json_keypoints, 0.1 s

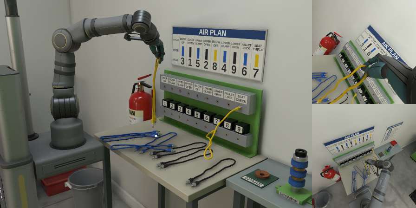R 394 -181 1250, 21 12 -97, 90 37 24, 0, tips 16 59 95, 18 64 106, 3 39 103. Base. Camera -355 -1158 1426, 58 77 -28, 80 -60 0
{"arm": {"points": [369.0, -196.3, 1366.4, 384.9, -185.1, 1247.5, 402.9, -177.6, 1252.3], "thumb": [16.1, 59.5, 95.1], "index": [18.3, 64.4, 106.0], "middle": [3.2, 39.1, 103.3]}, "base": [0.0, 0.0, 0.000]}

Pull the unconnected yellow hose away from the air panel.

{"arm": {"points": [369.0, -196.3, 1366.5, 384.9, -185.1, 1247.7, 402.8, -177.6, 1252.5], "thumb": [20.2, 82.3, 71.5], "index": [17.8, 57.4, 105.6], "middle": [5.1, 25.9, 95.1]}, "base": [0.0, 0.1, 0.000]}
